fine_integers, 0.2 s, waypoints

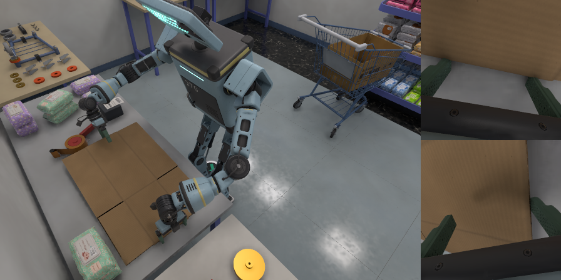R 530 -306 74, 1 46 -89, -1 -89 -46, 110. L 563 348 12, 0 3 -100, -100 2 0, 110. Base. Camera 753 810 1098, -46 -51 -73, -74 67 -1
52966,-30612,7380,-26619,215,-153,11000,56274,34825,1239,-21796,22273,361,10966,0,0,0

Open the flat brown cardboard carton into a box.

52900,-29199,12380,-26531,20,-182,11000,56193,33547,1239,-21848,22258,222,10969,-12,26,2
